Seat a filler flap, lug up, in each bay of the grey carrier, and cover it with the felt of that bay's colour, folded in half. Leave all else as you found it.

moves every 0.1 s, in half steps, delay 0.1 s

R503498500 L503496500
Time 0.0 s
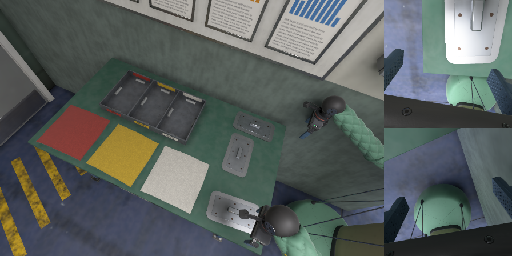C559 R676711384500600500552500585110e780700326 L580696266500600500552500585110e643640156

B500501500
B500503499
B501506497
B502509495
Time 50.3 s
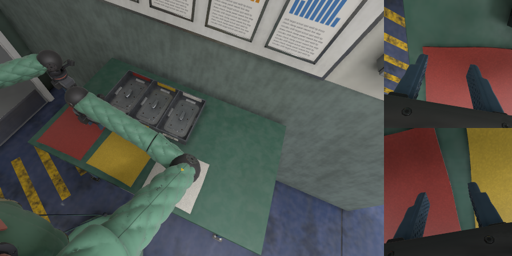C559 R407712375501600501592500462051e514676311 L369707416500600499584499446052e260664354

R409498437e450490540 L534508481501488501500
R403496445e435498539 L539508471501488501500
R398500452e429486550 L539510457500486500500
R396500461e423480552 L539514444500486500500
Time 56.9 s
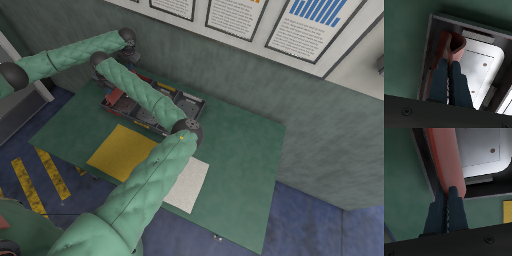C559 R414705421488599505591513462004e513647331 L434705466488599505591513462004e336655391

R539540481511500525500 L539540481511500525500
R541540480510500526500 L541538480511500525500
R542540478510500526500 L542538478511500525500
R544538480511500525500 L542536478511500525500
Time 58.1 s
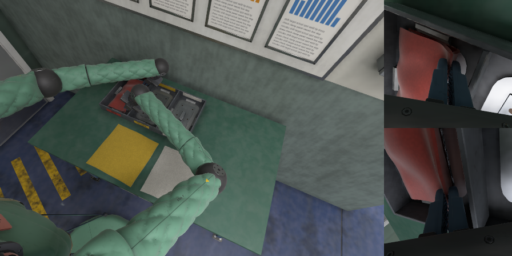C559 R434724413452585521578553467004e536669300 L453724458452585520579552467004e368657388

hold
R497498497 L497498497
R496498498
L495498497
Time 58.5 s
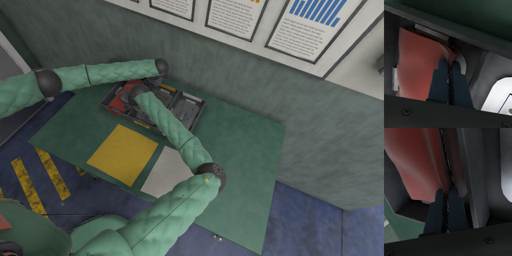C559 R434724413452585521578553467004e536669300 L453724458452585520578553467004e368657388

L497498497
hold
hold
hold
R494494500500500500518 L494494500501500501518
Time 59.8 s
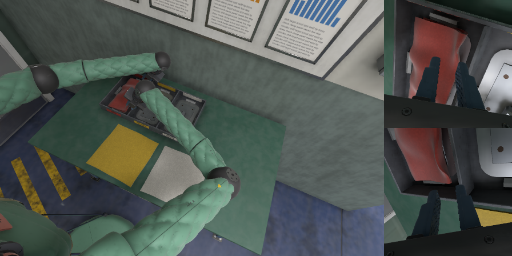C559 R444710404453586520579551466022e545663294 L455710452453586520579551467022e366654390

R556500415492502485500 L417500434494500487500e395500511
R560500426492500485500 L418500426494500487500e391470519
R559502440494500487500 L423502419492500488500e394456519
R554502452494500490500 L430502415492500488500e406458514
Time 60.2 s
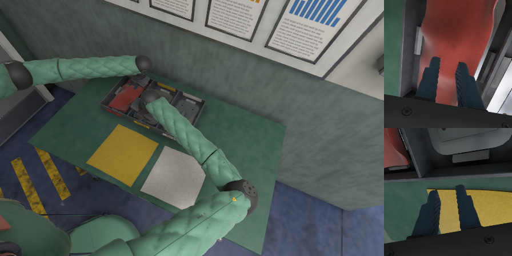C559 R457710388462591517583542464022e557657282 L439710438462591518583542464022e341654392

R549502462494500490500 L432502408492500488500e410470505
R543500473495500488500 L438500403494500490500e420490494
R537498481495502488500 L445502399492500491500e429510483
R532498485495502488500 L452502395494500490500e438520478
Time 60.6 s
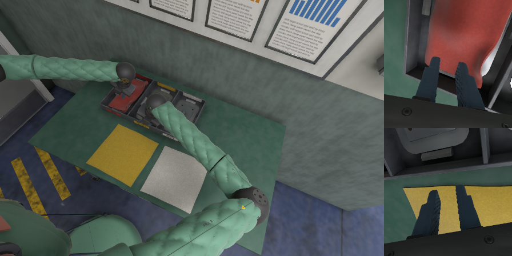C559 R467710381469594514586534462022e563654275 L426710419469594514586534462022e320647394

R526500490495500491530 L459500394494500490530e445520477
R519500494495500491500 L467502390494500490500e453522477
R513500497495500488500 L473500388494500490500e462524478
R506498500495500488500 L480500387495500491500e471526480
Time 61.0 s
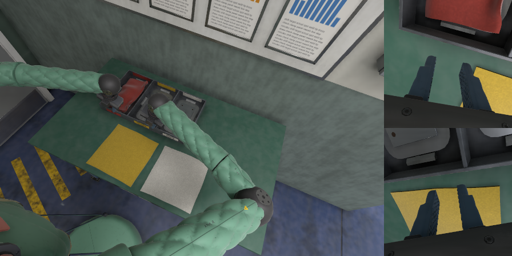C559 R472711379476596511588527460036e564651275 L419710398477597511588526460043e307650389

R499498501496502490500 L484500386495500491500e480526480
R492498500496502490500 L494500385494500490500e488528481
R485500498496500490500 L502500385494500490500e500532482
R479498497495500491500 L510500384495502491500e511536485
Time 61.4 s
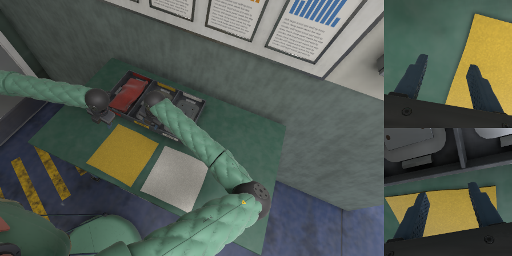C559 R471711379483598508589519459052e563650279 L416711374484598508590518460052e300655384

R472498496495500491500 L515500388495502491500e519538486
R462498491495502488500 L524500385494500490500e528542486
R457498485495502488500 L529500391494500490500
R449500476495500488500 L536500393494502490500
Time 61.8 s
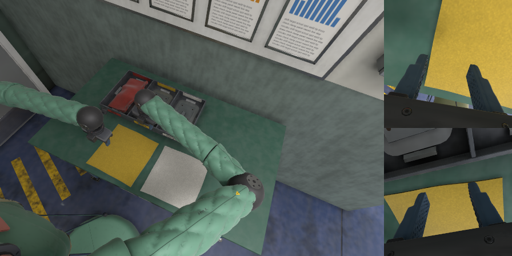C559 R466711379489599505590512458052e559650285 L419711354490599505590512458052e303663381

R445504471495500488500 L542504396495502488500
R444526470495500488500 L541526407495500488500
R452548473495502491500 L534548424495500491500
R470558481 L521558452498500494500e514534477
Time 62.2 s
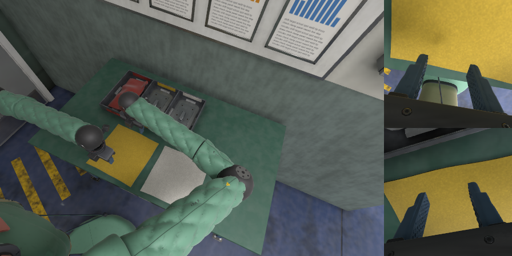C559 R455713374498600501590503457052e553653293 L427713333498600501590503457052e313674377

R488552492 L510552478
R497532497501500499500 L502534493
hold
hold
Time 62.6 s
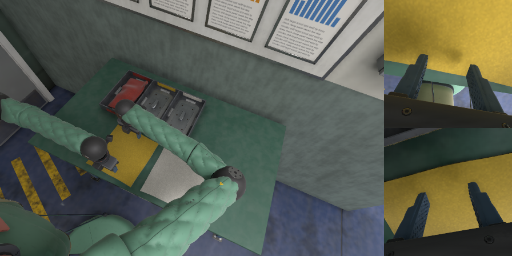C559 R451724371500600500590500457052e549658293 L430724327500600500591500458052e315680373

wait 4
R501498499
hold
hold
hold
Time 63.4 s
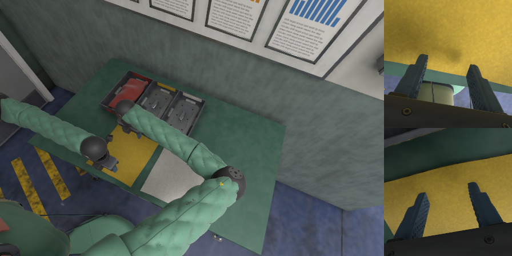C559 R451724372500600500590500457052e549658293 L430724327500600500591500457052e314679373

R497512497 L495514497500502500500
R496528496500502500500 L490530498500504500500
R496534496e492514500 L490536498
R497528497500502500460e493510501 L496528498500502500460
R499516499500500500460 L500516497500500500460
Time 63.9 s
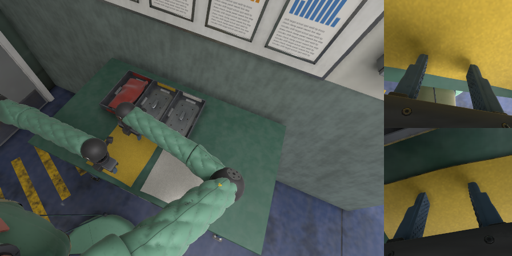C559 R451728371500600500590500456052e548660293 L429728327500600500590500456052e312680371

R500506497500500500460 L501506499500500500460
R500502497500500500490 L501502499500500500490
R500502497500500500493 L501502499500500500490
R500502497500500500494 L499502499500500500493
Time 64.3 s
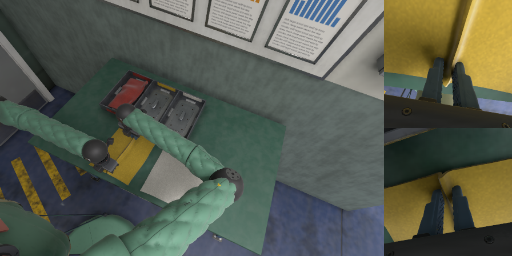C559 R451731371500600500590500456013e548661293 L429731327500600500590500456014e312681371

R500502497500500500490 L499502499500500500490
R500502497500500500490 L499502499500500500490
R500502497500500500495 L500502497500500500494
L500502497500500500490
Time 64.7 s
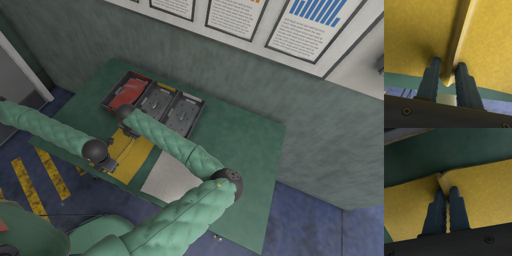C559 R451731371500600500590500456006e548661293 L429731327500600500590500455021e312681371

L500502497500500500495
hold
hold
hold
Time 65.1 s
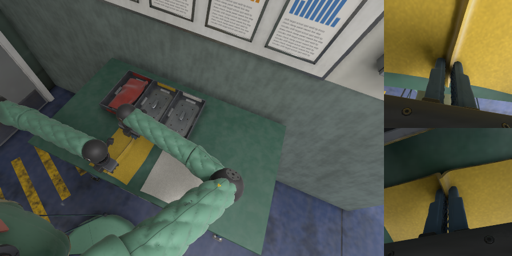C559 R451731371500600500590500456004e548661293 L429731327500600500589500455009e312681371

hold
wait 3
R499472499 L499472499
R499438499 L499438499
R499406499e513462515 L500406497e517472528
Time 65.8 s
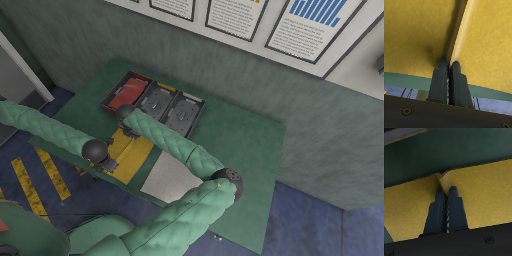C559 R451730371500600500590500456004e548660293 L429729327500600500589500455004e312681371

R500388497e514452519 L502390496e525466534
R500382497e513452521 L501384499e528464534
R501380501e510452523 L500384500e529462533
R503388516e504452529 L502388514e528458534
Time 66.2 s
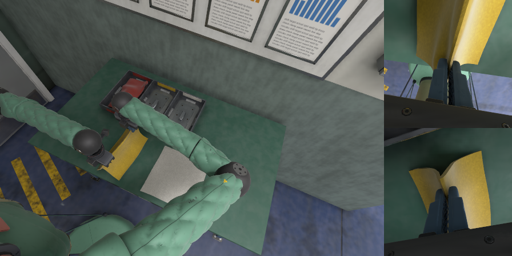C559 R451709371500600500590500456004e552651296 L429709327500600500589500455004e316675377

R506396537e497452535 L508396536e522446540
R510426566500498500500e485462543 L515426565499498501500e505410557
R516454590e475470547 L520456589500496500500e489378566
R518478607500498500500e466480549 L522478606e477398547
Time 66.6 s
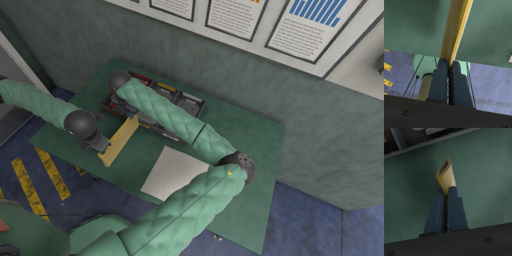C559 R452689378500600500590500456004e552642302 L431689334500600500590500456004e321663386

R519490612e460484551 L522490612e475440523
R519498609501498499500e457488551 L522498609500498500500e481472509
R520496610e453486552 L523498610500496500500e488478508
R520496610503496500500e447486555 L525496609e495480507
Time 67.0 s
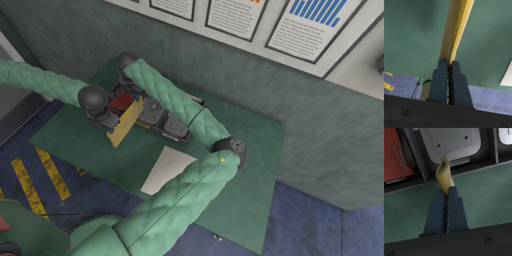C559 R456686401500600499590500457004e545637312 L435686357500600499590500457004e317647393

R522498612e443486556 L525498609501498499500e501482507
R522498612e437484559 L525498609e508484509
R522498612501498499500 L525498609501496499500e514484509
R522498612 L525496609
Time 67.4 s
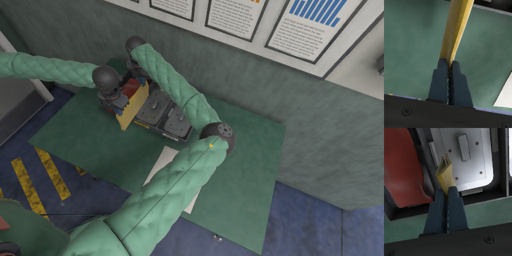C559 R460686425499600499591500459004e535633322 L440686380500600499591500459004e316643394

R521500605503496497500 L525502603
R520516589 L523518589503498500500
R520538568503498500500 L522536566
R519558534 L519554531
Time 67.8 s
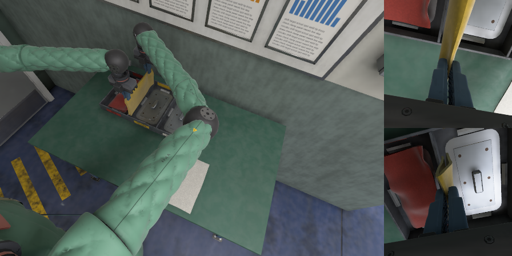C559 R464687447500600499592500461004e521630333 L445688402500600499592500460004e320640396

R519566507504500502500e474530504 L520566504503498503500
R526562487506500510500 L526562485505500512500
R537548481510500520500 L535550479510500520500
R544546477511500525500 L542542478511500525500e593506505
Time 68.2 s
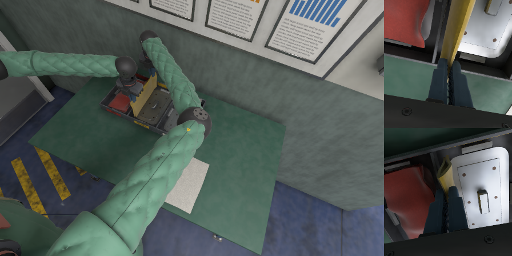C559 R468700451497600501592503461004e519635333 L449700406497600501592503461004e325645395

R544542480511500525500 L545542479511500525500
R541542480511500525500 L542540481511500525500
R539540481513500526500 L539540481511500525500
R541540480513500526500 L541538480511500525500
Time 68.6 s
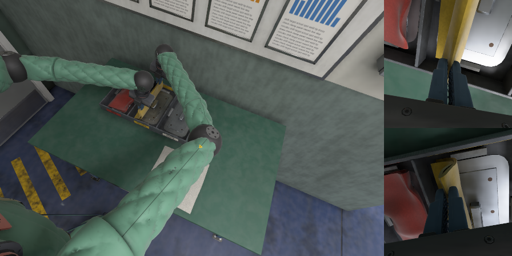C559 R477709448480598508590522462004e528645322 L458710403480598508590522462004e343646396

R541540480510500526500 L542538478511500525500e608492492
R541538480511500525500 L542536478511500525500e613464498
R542538481511500525500 L541536480511500525500e618452497
R538534482510500523500 L538534482510500520500e608472487
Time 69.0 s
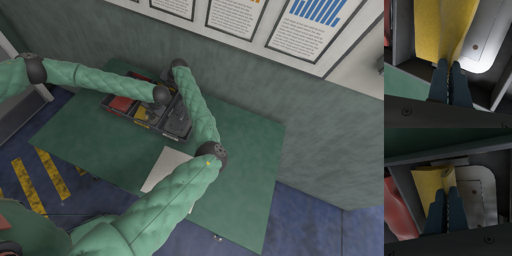C559 R486718444463592516584540464004e535655311 L467718399463591515584540464004e363644395

R532528485509500519500 L531526486509500519500e593484481
R515514490506500510500 L516514491e559494485
hold
R494494500500500500500
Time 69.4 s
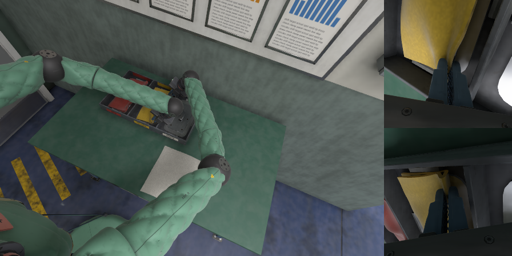C559 R492724441452585521578553467004e537662304 L473724396451585520578553467004e379638393

hold
R499496499
L499498499501500501500
hold
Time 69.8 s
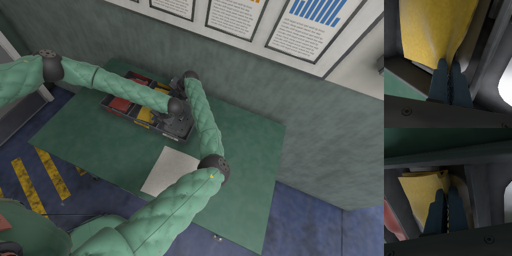C559 R492724441451585521578553467004e537661304 L473724396452585520578552467004e379638393

hold
hold
R491492502500500500518 L492494500500500500518e507494499
R491486502 L490488501e511480503
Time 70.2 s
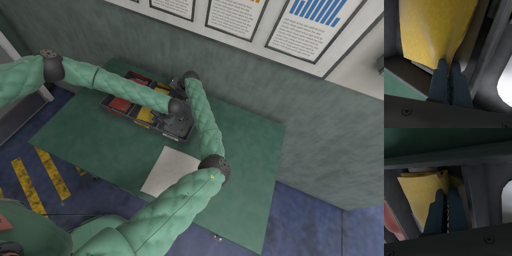C559 R493725441451585521578553467004e537661304 L474724396451585521578553467004e380638393

R504466496 L504468496e525462504
R522448486 L523446487e538456501
R537432475 L537432472e550440499
R539434460499500499500 L539434460499500499500e550448496
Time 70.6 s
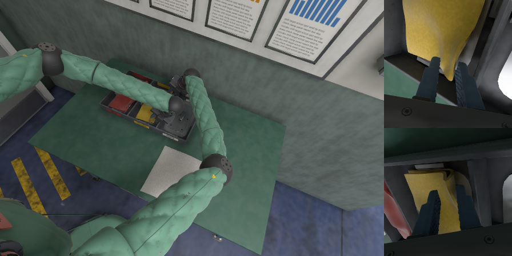C559 R494719440451585521578553467022e540659303 L475719395451585521578553467022e382630395

R535452431495500491500e548476463 L535452431496498490500e532478493
R526478402494498484500e554482447 L526480402494498484500e512514492
R519494386493498483500e553488434 L519496386491500481500e508530491
R520500384491500481500 L518500382491500481500e512536487
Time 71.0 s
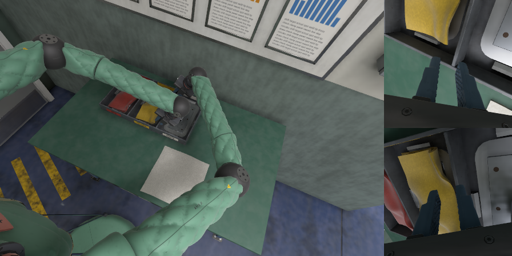C559 R501710427456588519581548466022e552654293 L482710382456588519581548466022e387624395

R518502385491500481500 L520500384493500483500e514536485
R521502382491498481530 L520504381491500481530e515540484
R520502384491498484500 L521500385491500481500e517540483
R520502384491500484500 L521500385491498481500e522538480
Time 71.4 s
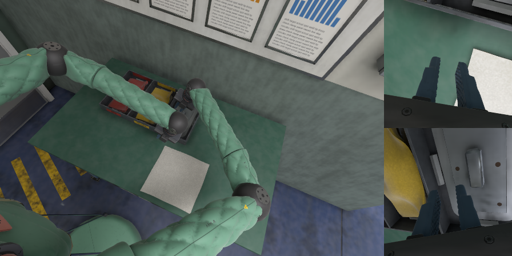C559 R506710403469594514587534464022e564651276 L487710358468594514586535464022e389630392

R518502385490500482500 L519500386493498483500
R518502382491500481500 L520500384493500483500
R518500382491498481500 L518500382491500481500
R520500381491498481500 L520500381491500481500e529540472
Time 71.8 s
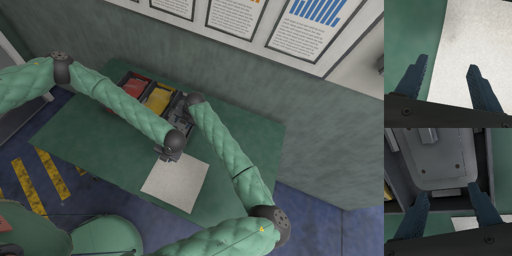C559 R511711380480598509590522462052e572647260 L492711334480598509590522463052e393637389

R520500384490500482500 L520500384491500481500e532538469
R519504386490500482500 L519504386493500483500e533538468
R516524400491500484500 L517524399493500483500
R513548416492500485500 L513546416492500485500
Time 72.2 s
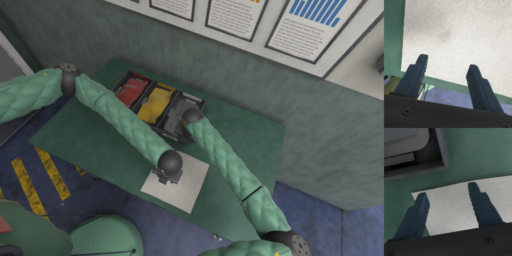C559 R515711356493600503592508462052e578642244 L496712310493600503592508462052e399644383

R507558448 L506558449
R501556477e495514494 L501554480
R499532496 L497534497
R497510500
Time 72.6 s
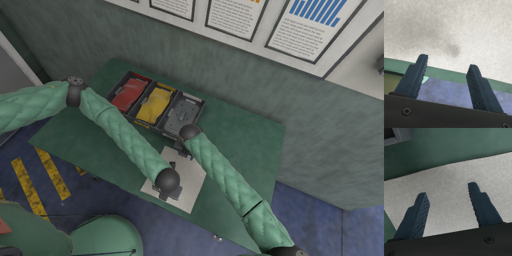C559 R517722344499600500592501461052e579643237 L498722299499600500592501462052e401654377

hold
hold
L499496499
hold
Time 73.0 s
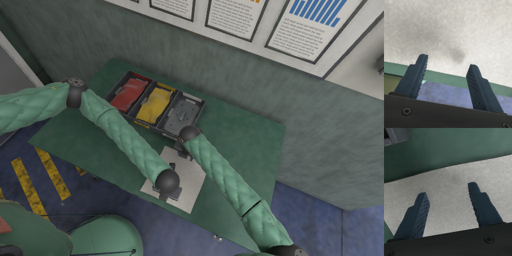C559 R517724344499600500592500461052e579643237 L498724298499600500592500462052e401655376

R496498501
L499496501
hold
hold
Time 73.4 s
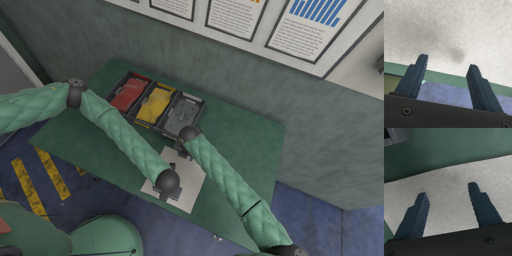C559 R517724344499600500592501461052e579643237 L499724299499600500592500462052e401655376

L496498498
hold
R495506497 L495506497501502499500
R492522494500502497500 L489522497
R492532494 L488532495500502500500
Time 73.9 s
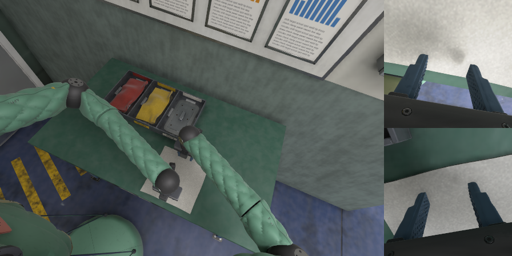C559 R517725344499600500592501461052e579643237 L498725299500600500592500461052e401655376

R496530496 L490530498500502500500e496512496
R499518499500500500460 L496520498499502499460e502506496
R499510499500500500460 L499510499499500499460
R497502500500500500490 L497504497500500500490
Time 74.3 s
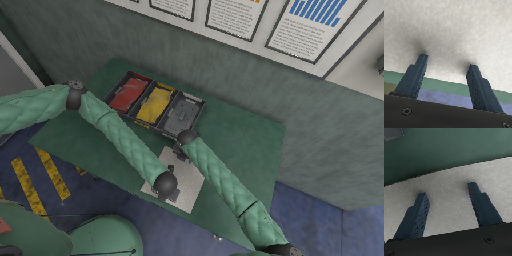C559 R516731343500600500592499461052e577646237 L497730298500600500592500460052e400657376

R497502500500500500490 L497504497500500500490
R499502499500500500490 L497504500500500500490
R499502499500500500493 L497504500500500500490
R499502499500500500491 L497502500500500500490
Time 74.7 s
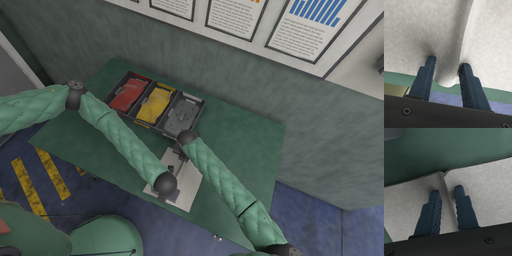C559 R516731343500600500592500461019e577646237 L497731298500600500592500460023e400657376

R497500500500500500495 L497502500500500500490
L497504500500500500490
L497504500500500500490
L497502500500500500490
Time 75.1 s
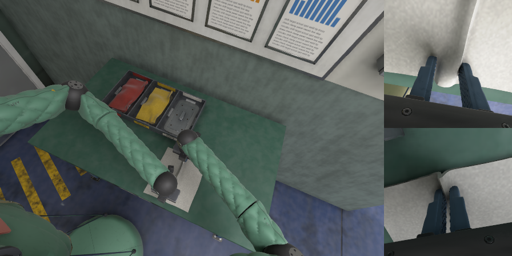C559 R516731343500600500592500461006e577646237 L497731298500600500592500460031e400657376

L497502500500500500490
L497504500500500500490
L497504500500500500490
L497502500500500500490
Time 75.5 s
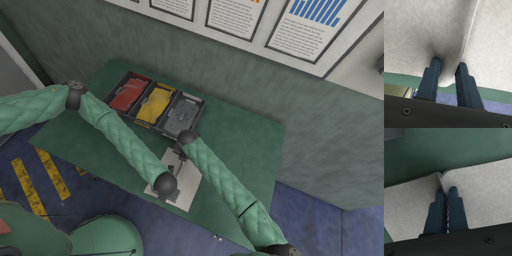C559 R516731343500600499592500461004e577646237 L497731298500600500592500460021e400657376

L497502500500500500493
L497504500500500500493
L496504498500498500493
L496502498501498501495
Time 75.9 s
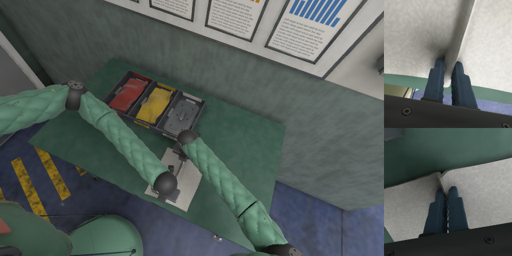C559 R516731343500600499592500461004e577646237 L497731298500600500592500460010e399658376

L496504498501500501495
L496504498500500500495
hold
R497496500 L497498500500500500500
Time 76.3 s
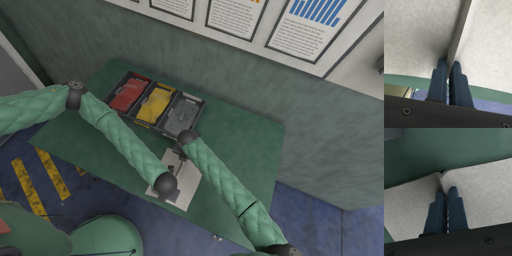C559 R516731343500600499592500461004e577646237 L497731298500600500592500460005e400658376

R497472500 L497472500
R497440500 L496442498500500500490
R499406499 L496408498e512458516
R497388497 L496390498e514448519
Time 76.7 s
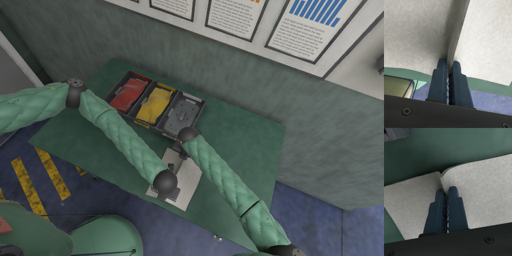C559 R516726343500600500592500461004e578645237 L497726298500600500592500460005e400656377

R496382498 L497382497e517446517
R497384503 L499384501e516448515
R502386517 L503386516
R506396534500500500500e505468533 L508396533
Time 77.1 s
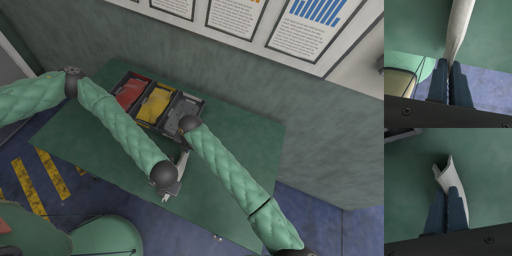C559 R516700343500600500592500461004e581636236 L497700298501600500592500460005e402644381

R515422565e498478555 L516424563
R522450591e490492573 L523452589
R525478606 L526480605
R528490609 L529490611
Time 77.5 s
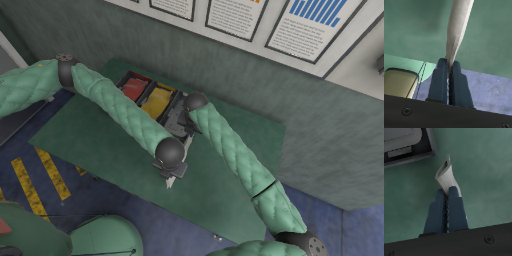C559 R520686358500600500592500461004e581631246 L501686313500600500592500460005e400635386

R528498606 L528498606e478484514
R529496608 L528496606e482482513
R529496608 L528496606e485484510
R528496609 L528496609501498499500e491488508
